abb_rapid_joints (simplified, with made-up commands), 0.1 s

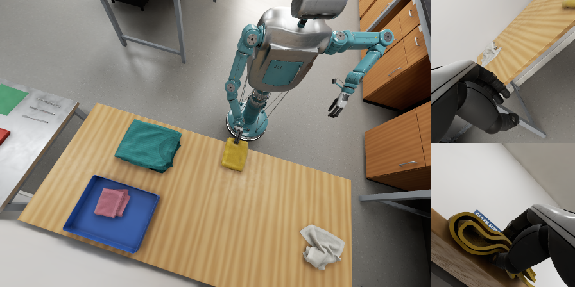R joints 25 16 -66 43 -99 -87 148, 519 -251 811, 95 -26 -19, 18 -5 98, 8, tips 15 32 124, 20 55 125, 4 55 125. L joints 88 104 -104 144 40 -36 46, 353 333 992, 17 -5 -98, -95 26 -17, 29, tips 15 -25 124, 21 -69 125, 4 -69 125. Torso joints 344. Base. Camera 953 -470 1887, -36 6 -93, -2 100 7
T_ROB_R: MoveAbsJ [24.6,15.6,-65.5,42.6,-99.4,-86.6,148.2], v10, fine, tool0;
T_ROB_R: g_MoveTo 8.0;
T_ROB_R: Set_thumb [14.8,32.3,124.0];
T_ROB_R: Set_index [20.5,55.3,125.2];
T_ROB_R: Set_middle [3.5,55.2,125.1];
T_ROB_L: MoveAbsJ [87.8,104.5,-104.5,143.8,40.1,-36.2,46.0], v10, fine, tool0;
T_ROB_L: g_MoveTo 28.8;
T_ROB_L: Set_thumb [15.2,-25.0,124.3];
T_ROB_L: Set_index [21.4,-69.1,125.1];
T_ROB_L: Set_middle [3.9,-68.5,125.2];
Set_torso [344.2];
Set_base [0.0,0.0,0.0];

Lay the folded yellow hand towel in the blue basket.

T_ROB_R: MoveAbsJ [23.9,18.0,-65.1,47.9,-98.4,-84.5,145.2], v300, fine, tool0;
T_ROB_R: g_MoveTo 0.0;
T_ROB_R: Set_thumb [16.1,42.7,121.0];
T_ROB_R: Set_index [20.2,48.5,122.8];
T_ROB_R: Set_middle [3.9,51.4,123.7];
T_ROB_L: MoveAbsJ [87.8,104.4,-104.5,143.8,40.1,-36.3,46.1], v10, fine, tool0;
T_ROB_L: g_MoveTo 29.3;
T_ROB_L: Set_thumb [15.3,-24.8,124.3];
Set_base [0.1,-0.1,0.0];
